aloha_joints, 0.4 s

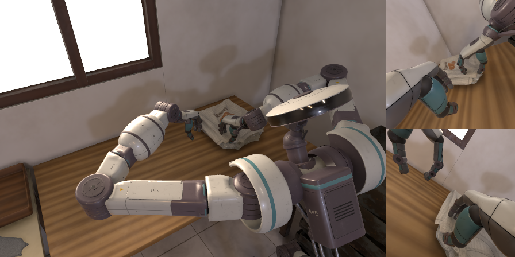R joints 140 37 -105 137 41 -81 99, 625 11 96, 24 4 -97, 96 16 25, 50, tips 21 23 153, 30 93 155, 5 93 155. L joints 123 72 -78 124 99 -51 3, 638 185 161, 2 -20 -98, -63 76 -17, 40, tips 22 -28 153, 30 -88 154, 6 -88 154. Torso joints 282. Base. Camera -379 565 962, 76 -28 -58, -37 -93 -3
[2.154, 1.251, -1.358, 2.163, 1.731, -0.898, 0.044, 0.34, 0.022, -0.028, 0.153, 0.030, -0.088, 0.154, 0.006, -0.088, 0.154, 2.437, 0.643, -1.829, 2.392, 0.710, -1.420, 1.730, 0.42, 0.021, 0.023, 0.153, 0.030, 0.093, 0.155, 0.005, 0.093, 0.155, 0.282, 0.000, 0.000, 0.000]

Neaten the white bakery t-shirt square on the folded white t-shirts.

[2.154, 1.251, -1.358, 2.162, 1.732, -0.898, 0.044, 0.34, 0.022, -0.028, 0.153, 0.030, -0.089, 0.155, 0.006, -0.088, 0.154, 2.416, 0.642, -1.839, 2.389, 0.680, -1.419, 1.734, 0.42, 0.021, 0.022, 0.153, 0.031, 0.093, 0.154, 0.005, 0.093, 0.154, 0.282, 0.000, 0.000, 0.000]
